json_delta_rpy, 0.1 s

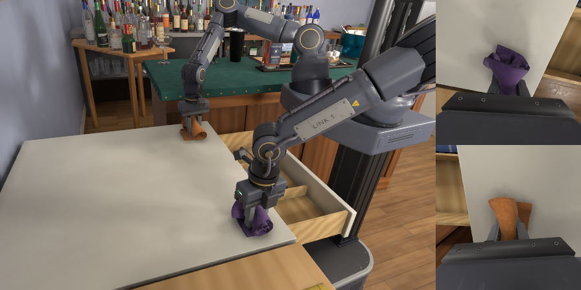R 499 -260 803, 0 3 -100, 100 7 0, 27. L 522 253 802, 0 -4 -100, -100 -8 0, 28. Base. Camera 837 680 1301, -37 -79 -49, -91 41 4

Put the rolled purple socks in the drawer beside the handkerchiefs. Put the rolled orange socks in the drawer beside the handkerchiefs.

{"right": {"position": {"x": -0.3, "y": 0.0, "z": -0.4}, "grip": 0.15}, "left": {"position": {"x": 0.3, "y": 0.0, "z": -0.2}, "grip": 0.17}}
